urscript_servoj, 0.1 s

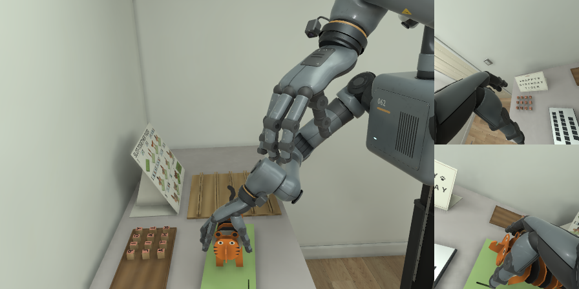R joints 46 17 -58 90 13 -86 93, 609 48 143, 5 19 -98, 93 -37 -3, 96, tips 17 -11 122, 29 103 125, 6 108 124, -18 108 121. L joints 99 96 -66 95 -95 91 -135, 539 334 532, 0 0 -100, -91 -42 0, 96, tips 17 13 122, 29 -106 123, 6 -107 125, -18 -107 121. Torso joints 769. Base. Camera 728 788 701, -13 -93 -34, -99 16 -4
servoj([0.8089, 0.2998, -1.0175, 1.5645, 0.2233, -1.5031, 1.6306]) # right
rq_move(0) # right
set_thumb([0.017, -0.011, 0.122]) # right
set_index([0.029, 0.103, 0.125]) # right
set_middle([0.006, 0.108, 0.124]) # right
set_ring([-0.018, 0.108, 0.121]) # right
servoj([1.7328, 1.6678, -1.1476, 1.6558, -1.6554, 1.5954, -2.3497]) # left
rq_move(0) # left
set_thumb([0.017, 0.013, 0.122]) # left
set_index([0.029, -0.106, 0.123]) # left
set_middle([0.006, -0.107, 0.125]) # left
set_ring([-0.018, -0.107, 0.121]) # left
set_torso([0.769])
set_base([0.000, 0.000, 0.0000])

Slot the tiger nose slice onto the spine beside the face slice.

set_thumb([0.017, -0.012, 0.123]) # right
set_index([0.029, 0.104, 0.125]) # right
set_middle([0.006, 0.108, 0.125]) # right
set_ring([-0.018, 0.105, 0.121]) # right
set_base([0.000, 0.000, 0.0003])
